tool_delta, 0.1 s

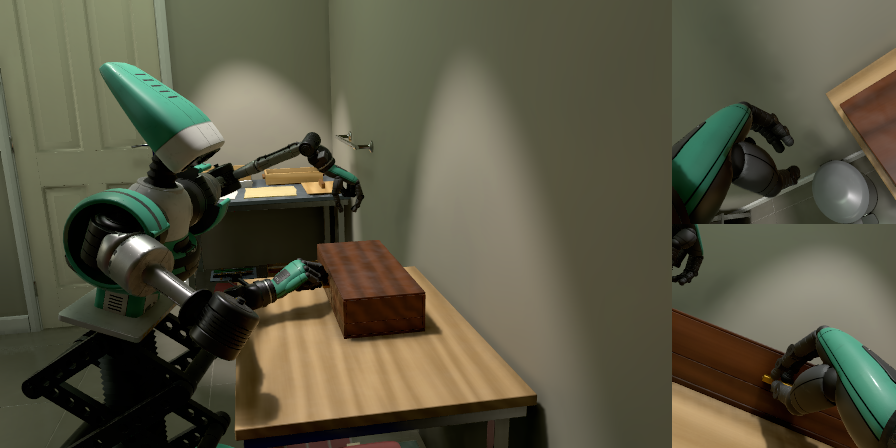R -54 489 1354, 73 46 50, 50 -87 8, 1, tips 16 38 123, 23 52 125, 6 57 126, -10 42 58, -21 41 52. L 25 372 1679, 0 100 0, -98 0 -21, 24, tips 15 -27 124, 23 -67 126, 6 -66 125, -10 -40 66, -22 -39 59. Base. Camera 547, -1 24 97, 100 3 0

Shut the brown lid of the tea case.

R500496501501500500501t500499500i499501500m500501500r500501500l500500499 L500499500500500500501t500500500i500500500m500500500r500500499l501500500 B500500500
